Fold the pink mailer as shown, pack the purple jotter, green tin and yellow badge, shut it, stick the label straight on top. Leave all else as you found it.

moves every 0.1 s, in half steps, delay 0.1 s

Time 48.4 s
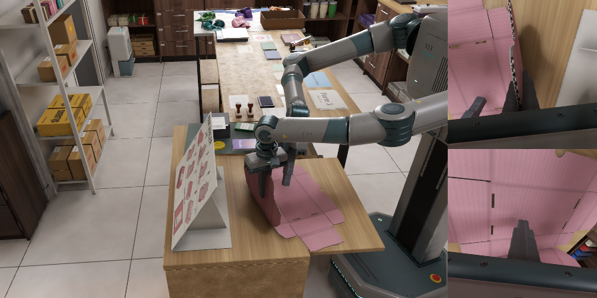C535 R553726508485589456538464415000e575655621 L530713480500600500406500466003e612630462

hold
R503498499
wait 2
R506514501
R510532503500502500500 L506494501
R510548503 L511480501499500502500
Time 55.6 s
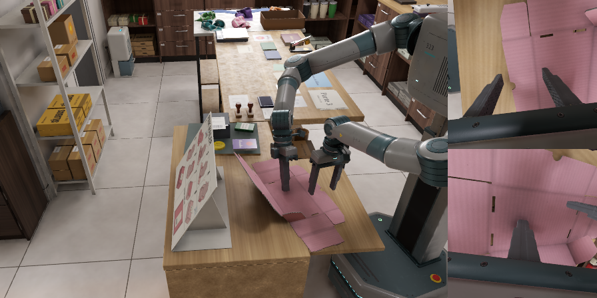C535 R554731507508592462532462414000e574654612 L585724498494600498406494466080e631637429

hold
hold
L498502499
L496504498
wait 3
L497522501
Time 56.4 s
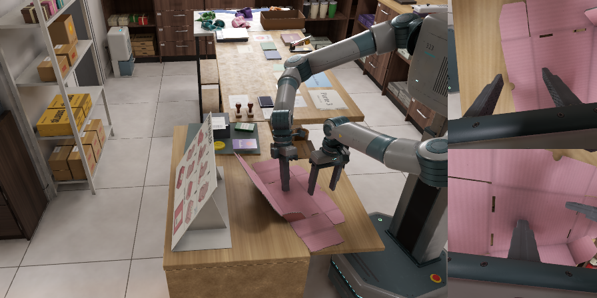C535 R554731507508592462532462414000e574654612 L584724498494600498406494466080e631638429

L497542501
L498550499
R505530503 L495540497
R509532504 L486524493
R513532506 L476510491
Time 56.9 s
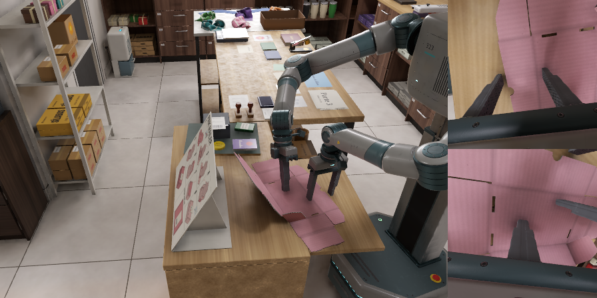C535 R554731507508592462533462414000e574654612 L584732498495600498406494466080e631642430

L476504491
L481502493
R513532504 L487496494
L487486494
L486476493
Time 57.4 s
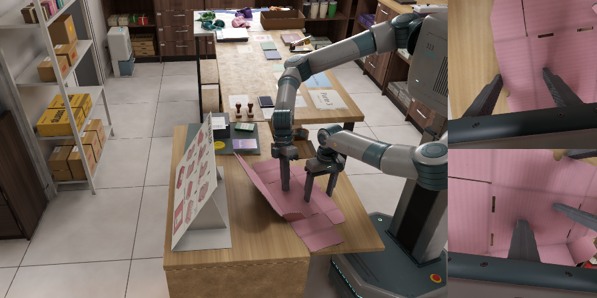C535 R554731507507592462533462414000e574655612 L582732497497600499406496466082e631642431

L483468494
L481462493
L477462491
L471462491
L464464487
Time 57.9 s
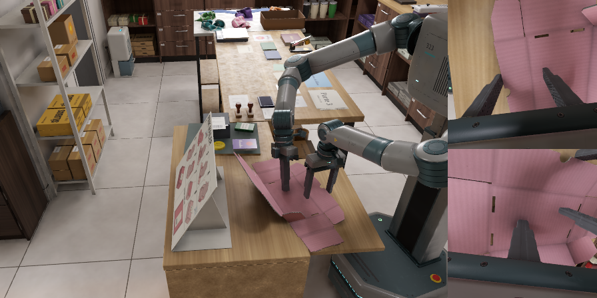C535 R554731507506592462533462414000e574654613 L581726497496600499406496466082e631639431

R509532504 L457468484
R505532503 L450476483499498506507e491480505
L445486480e489484508
L441494479
L446496474
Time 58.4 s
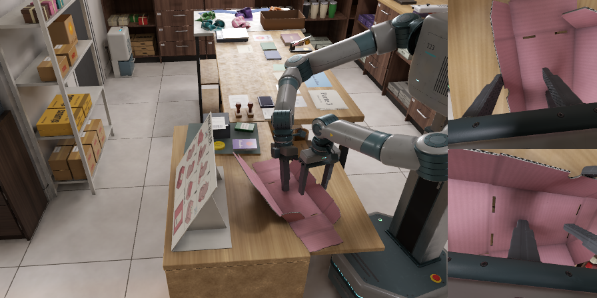C535 R554731507507592462532462414000e574655612 L574721495496600499406496466082e629635431

L450496470498500504500
L456500463
L461506457
L467512453
L471518455
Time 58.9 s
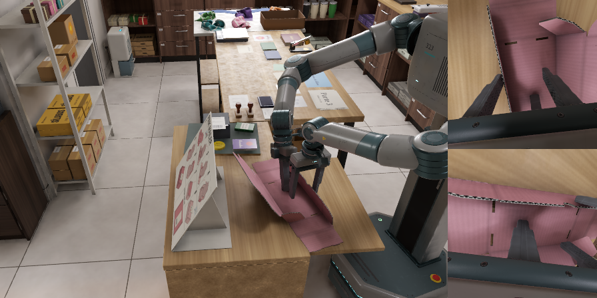C535 R554731507508592462532461414000e574655612 L565721489496600499406496466081e628634432

L473522463
L475524473
L483520485
L496508494
L530488501
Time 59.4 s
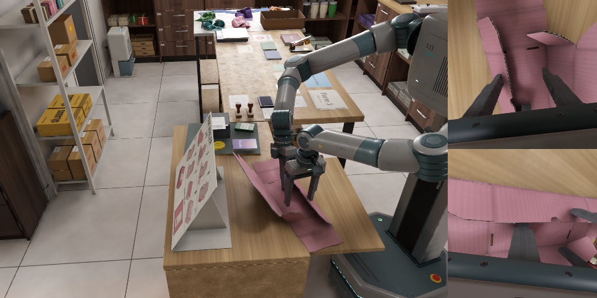C535 R554731507508592462532462414000e574655612 L561724484496600499406496466081e628636433

L565468507496500503490e523476460
L585458503e530470450
L582454495e533468449
L575458487
L569462482501498498500
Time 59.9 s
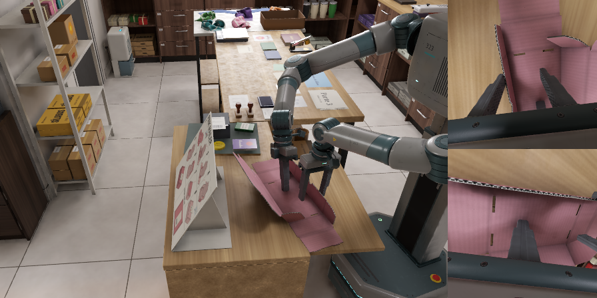C535 R554731507508592462532462413000e574655612 L573718484494600498406494466071e632633426

L569474476503484495500
L573488468503470493474
L575498465504456491500
L574506460504452491461
L571520454503450493500
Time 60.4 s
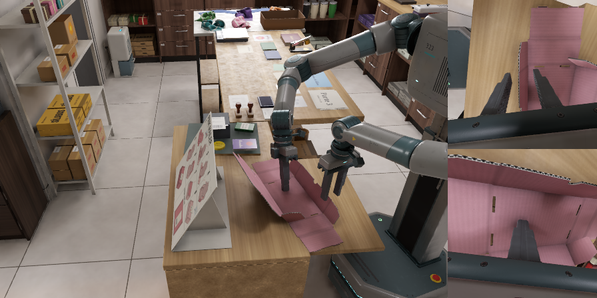C535 R554731507508592462532462413000e574655612 L588714479497600499413497451030e641630416

L565540451503452495480
L545564462501452498500e544534472
L521578475501452498500
L486560478500450500500
L460534472500450500500
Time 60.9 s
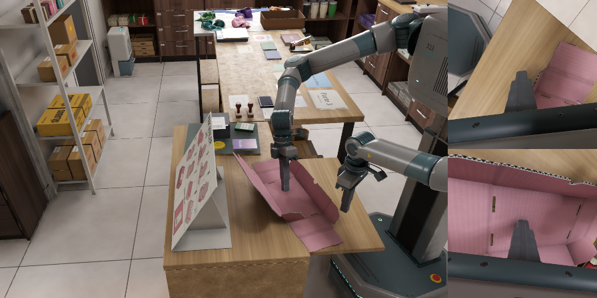C535 R554731507508592462532462413000e574654612 L598724471500600500435500424000e651636409

L436510472500450500500
L426502478500450500500
L423500494500452500500
L426500511499452502500
L434500531499452502500
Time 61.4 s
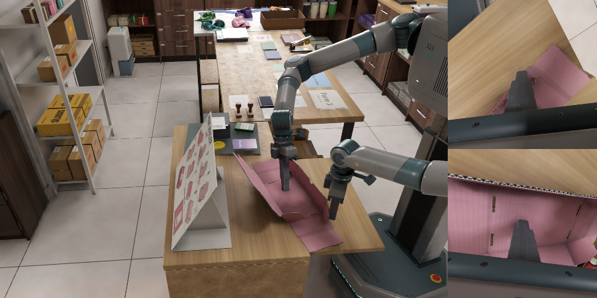C535 R554731507508592462532462413000e574654612 L585726467500600500465500406000e648639412

L443500546499450502500e449508551
L452500563500450500500
L461500572500450500500
L474500559500452500500
L488500530501454503500
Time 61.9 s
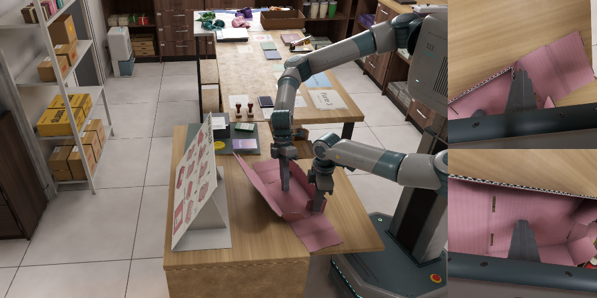C535 R554731507508592462532462413000e574654612 L575726477500600500500500400000e638641422

L508492484502464501500
L520482445504474502500
L526478417505484503500
L523480405505488503500e557480436
L514488400506490501500
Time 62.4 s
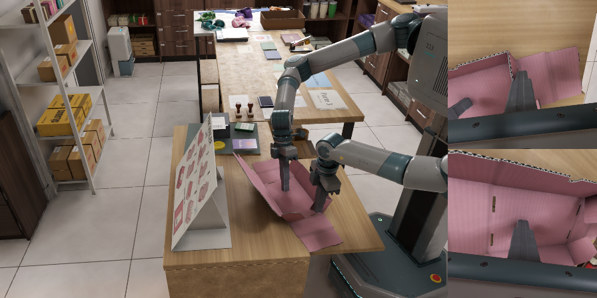C535 R554731507508592462532462414000e574654612 L577724472499600501521502402000e641642420

L504496400504490500530
L495506400504490500500
L492512405504490500540
L493510432504492500540
L496506463502496501528
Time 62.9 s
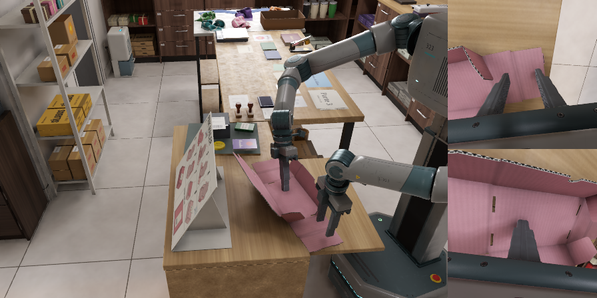C535 R554731507508592462533462414000e574655612 L577724452498600505528505404066e651640410

L497502488
hold
hold
L494522499
L491542500500502500500
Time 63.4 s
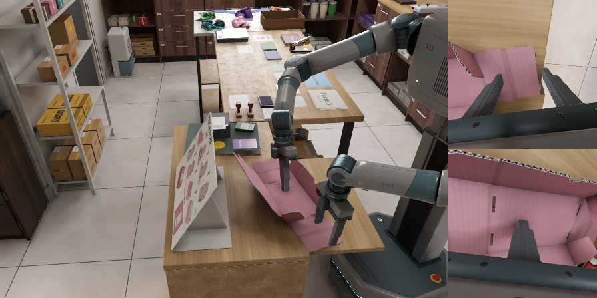C535 R554731507508592462533462414000e574654612 L577724449498600506529506404080e653640409

L490550502
L494542504
L492524512
L492510521
L492504521
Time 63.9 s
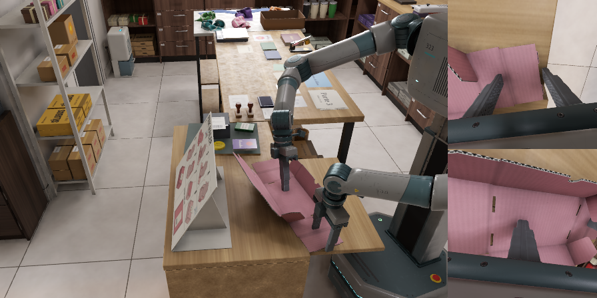C535 R554731507508592462533462413000e574654612 L575732449498600505528506404081e652644411

L494502517499500502500
L497498510498502514500e511498490
L497494510494502526500e533492473
L497488510493502537500
L496484509493498539500
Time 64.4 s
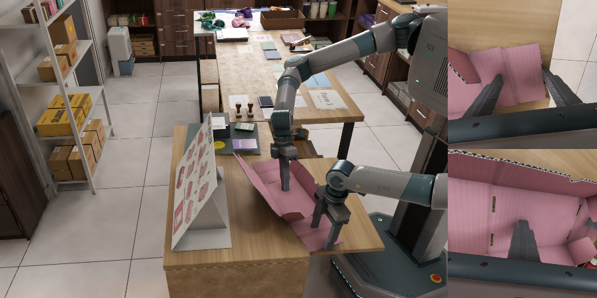C535 R554731507508592462533462413000e574654612 L575732450490600501528504404082e652644411

L493478510495488529500
L488474512499478517500
L488460516
L489446523504490500500
L488428534505498494500
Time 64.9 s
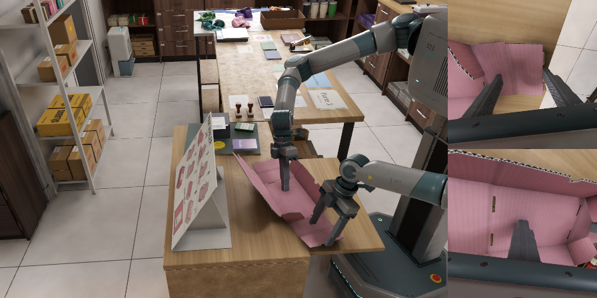C535 R554731507508592462533462413000e574654612 L574726451475597495536504407082e658643407

L486418544508502488500
L483416554510502483500
L480422561510502478500e439458535
L476432568512502475500e428462548
L476444573511502472500e423470559
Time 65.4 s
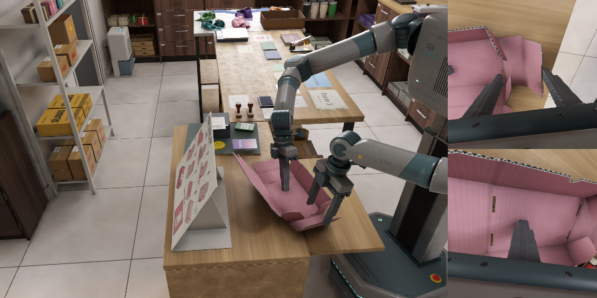C535 R554731507508592462533462413000e574654612 L571711460485599500537505407081e650636410

L475458575510502478500e429480559
L477472571507502486500
L478488565
L482508556501502498500
L490542531492504503500
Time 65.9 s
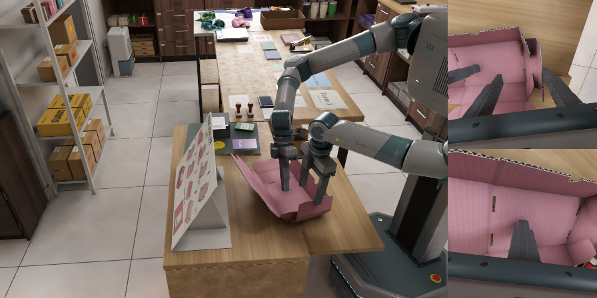C535 R554731507508592462533462414000e574654612 L566704473498600505536505407081e637632420

L500574504484506506489
L506598487484506506500
L508606484489504504500e504548511
L506602483e507546508
L505592480
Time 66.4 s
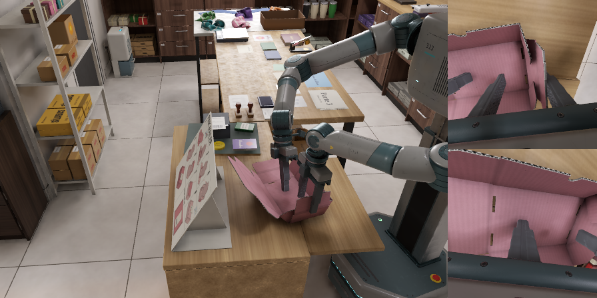C535 R554731507508592462533462414000e574654612 L566720474496600497533498406070e635638425

L504582487
L503572490
L501550498
L501530498
L501530498
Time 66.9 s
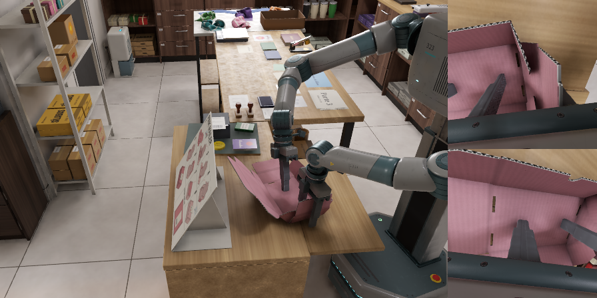C535 R554731507507592462533462414000e574655612 L567732472495600498533500406069e637645425

hold
hold
R505498503
R503468508
R485458541504500500500e491468533
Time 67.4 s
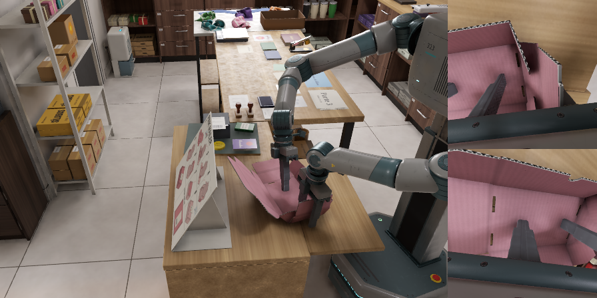C535 R554731507507592462533462413000e574655612 L567732472495600500533502405069e637646425

R459458580504500502500e493464561
R437470614505502504500e497464581
R427482625e503474581
R416488620505502504500e505476569
R405496610505502504500e504480551
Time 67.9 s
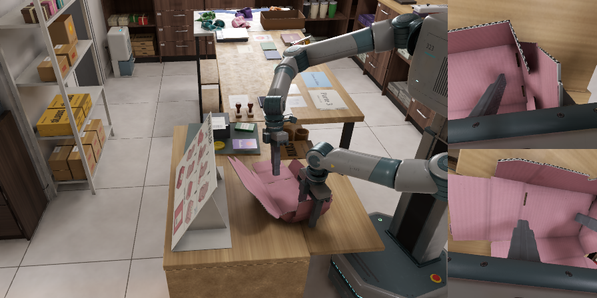C535 R545725525505593465533465412000e573649623 L567732472495600500532502405069e638646425

R390500587505502504500
R378502559505502504500
R376502509506502505500
R385502463
R435506418506502505500
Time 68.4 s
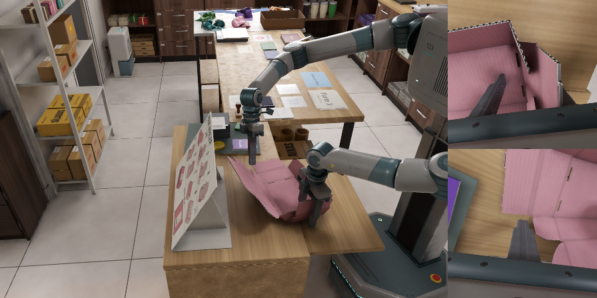C535 R522725538502595468533469411000e573646626 L567732472495600500532502405069e638646425

R488510401506502505500
R537512431508502506500e496498454
R554506479509500504500
R564502515509500504500
R576506521509500500500
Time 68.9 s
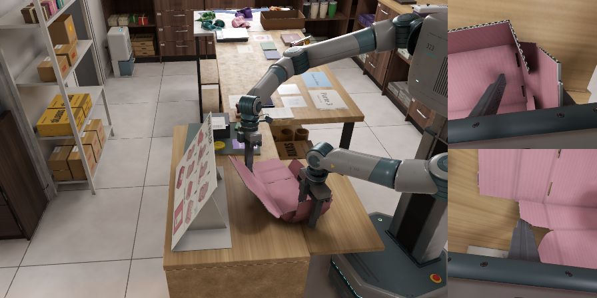C535 R521725526499596472533474409000e571645611 L567732472495600500532502405069e638646425

R580506509509500500500
R578504491508500497500
R570502469508500497500
R561502452508500497500
R550502433509498500500e494496433
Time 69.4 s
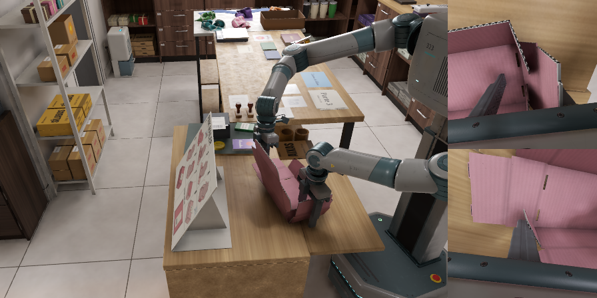C535 R536726525499598478533480408000e571645617 L567732472495600500532502405069e638646425

R539502428509498500500
R526500441509500500500
R513498473507500499500
R499490530507500499500
R493482583
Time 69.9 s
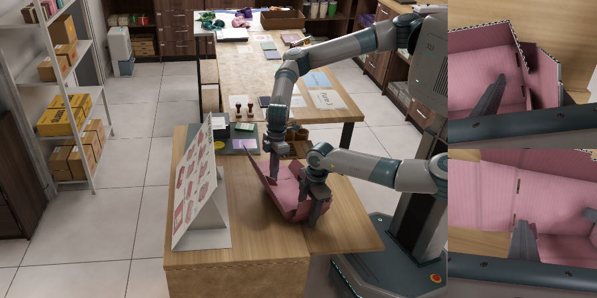C535 R543726515499599484533485407000e571644604 L567732472495600500532502405069e638646425

R500480620
R516486634502500501500e508486626
R533494635e516486629
R550502628e522488626
R573506608503500499500
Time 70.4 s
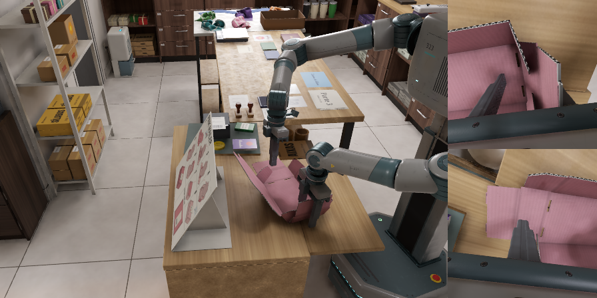C535 R545723538498599486533487406000e571641624 L567732472495600500532502405069e638646425

R597508584
R617510552
R623510521503500499500
R603516470
R569516429503500499500e484522430
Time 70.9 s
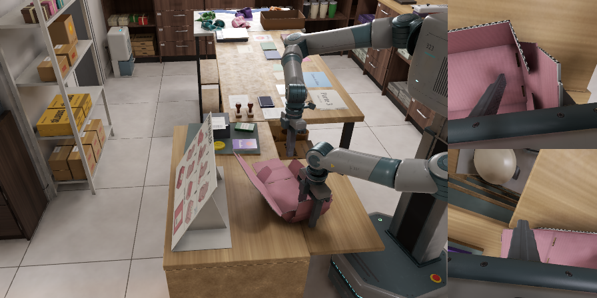C535 R565724552498599487533489406000e576642643 L567732472495600500532502405069e638646425

R515514427
R469506450503500499500
R438500468503500499500
R431498469
R436500458502500501500
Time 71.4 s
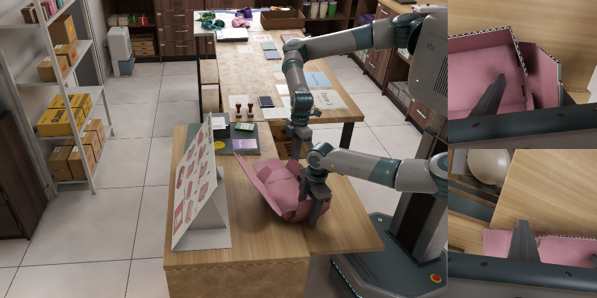C535 R565726540498599489533490406000e574644632 L567732472495600500532502405069e637646425

R449500445
R465500434
R482500427502500501500
R500500420e491500418
R514500420503500504500
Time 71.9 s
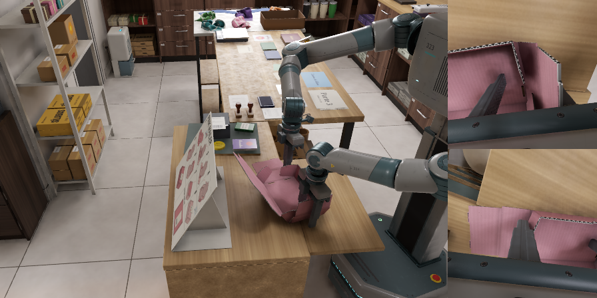C535 R557726529498600490533491406000e572644619 L567732472495600500532502405069e638646425

R515500441
R509500471
R493492519503500499500
R481482558502498496500
R467478582502496496500
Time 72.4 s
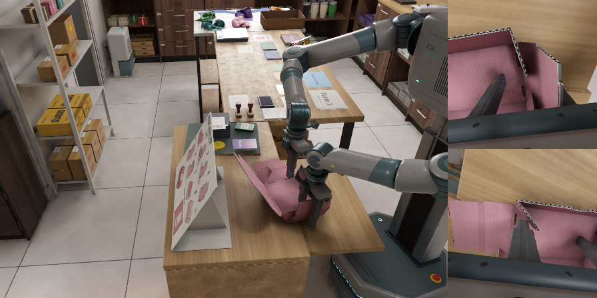C535 R559725522497600492533494406000e571644609 L567732472495600500532502405069e638646425

R460480589502494496500
R451488585502494496500
R441496581503496495530e503484550
R432506576503496495500e502484538
R433512570503496495540e503492530
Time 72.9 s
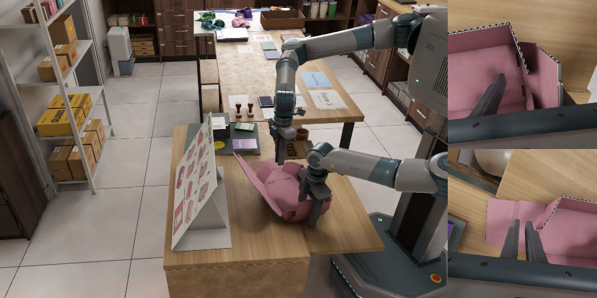C535 R550722538500600493536494407027e571641623 L567732472495600500532502405069e638646425

R450512549502496496540
R472506526503498499528
hold
hold
hold
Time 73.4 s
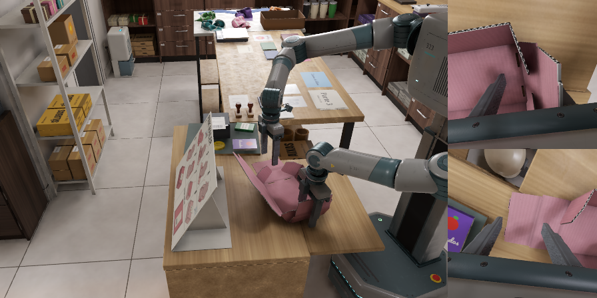C535 R542724546502600495538494408080e571639627 L567732472495600500532502405069e638646425

hold
R500502500
R496504498
hold
hold
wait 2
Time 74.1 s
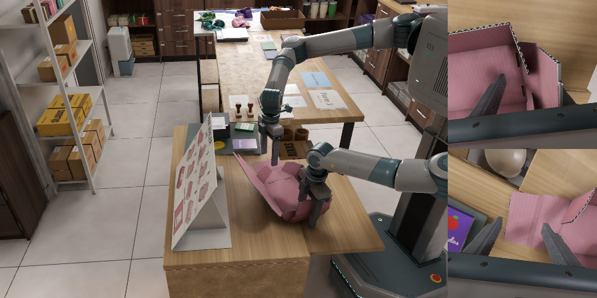C535 R541724546502600495538495408080e571640626 L567732472495600500532502405069e638646425

R502524501498500499500
R502544501
R503552499
R502540496
R504524487
R508512479
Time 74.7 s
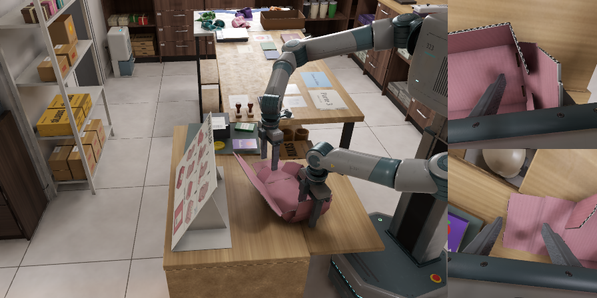C535 R542731546502600494538494408080e572643626 L567732472495600500532502405069e638646425

R505504480
R504502487499500502500
R503496490494500513500
R502492492488500525500
R502488492482500533500e510496554
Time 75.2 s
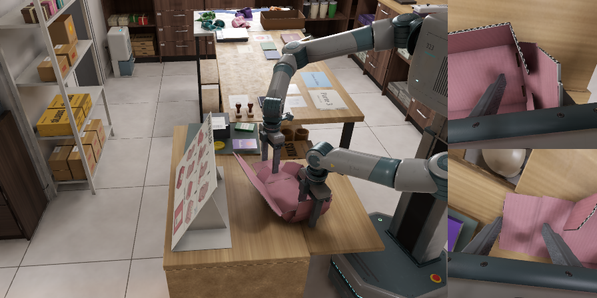C535 R543732544500600495537495407081e572644624 L567732472495600500532502405069e638646425

R503484490481502535500
R500480487486512524500
R499472484491522514500
R501460480
R505446476
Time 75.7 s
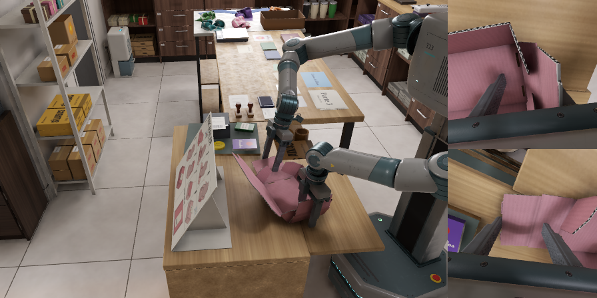C535 R542729543479597487533495406081e574644632 L567732472495600500532501405069e638646425

R511428468499502493500
R515418459502498487500
R518416449503498479500
R520420439506498474500
R523432433508498470500e479458419
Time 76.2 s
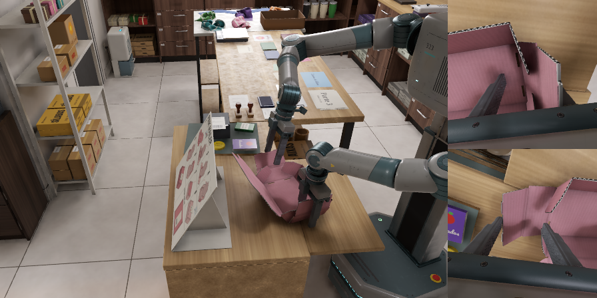C535 R544715538483598489529495404081e571638627 L567732472495600500532502405069e638646425

R526444428507498472500
R526458428504498478500
R523472429502500486500
R521490437502500492500
R519506442501500498500
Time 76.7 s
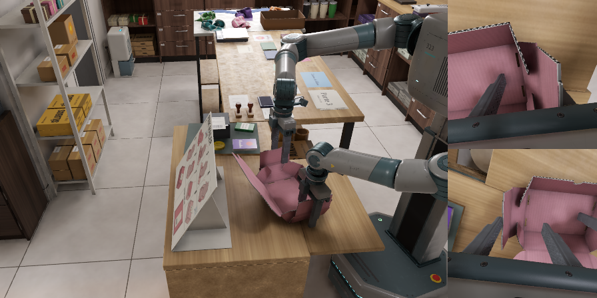C535 R548704524500600494529494404080e568632611 L567732472495600500532502405069e638646425

R518518449504496506500
R515518459507492514500
R506498487
R494472517503494508500
R482450542498486504500
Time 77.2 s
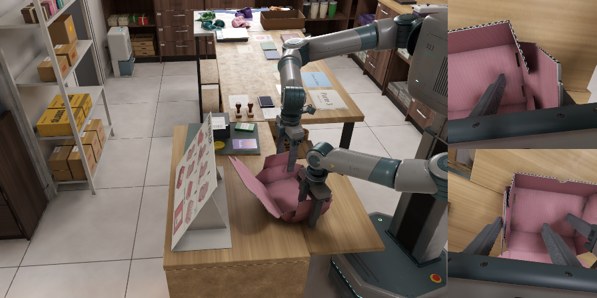C535 R552706515496600497532499405080e568632600 L567732472495600500532502405069e638646425

R475444552495470502504
R475464543490444502500e498474565
R476490531486422502510
R478512518483406503500
R481522511480400504510
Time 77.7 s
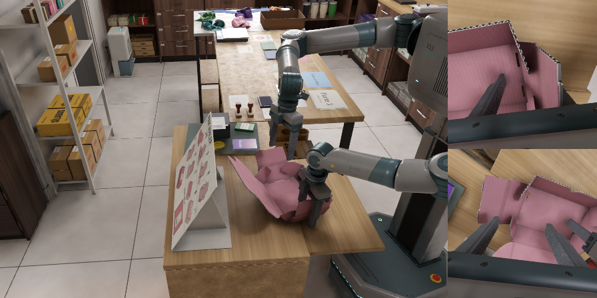C535 R548698523495600492555496417095e567627611 L567732472495600500532502405069e638646425

R483528507480398504500
R487530505480398504511
R488532503480398504500
R491532500480398504510e505526507
R492532498480400506500
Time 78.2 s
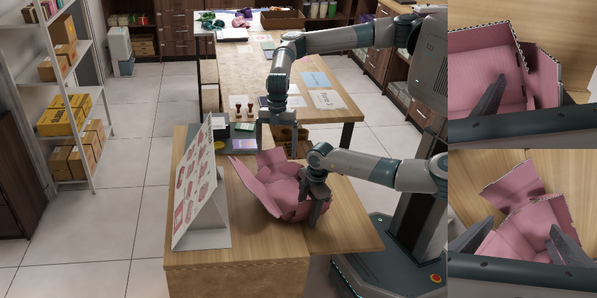C535 R545703524504597478596490474116e569633620 L567732472495600500532502405069e638646425

R492530498482404505500
R494522499487430505500
hold
hold
hold
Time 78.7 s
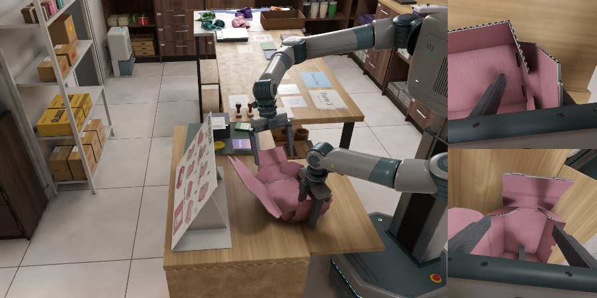C535 R543708524516595473594493532126e570637618 L567732472495600500532502405069e638646425

hold
hold
R504522497502498492500
R509540495504496487500
R527542500504496487500
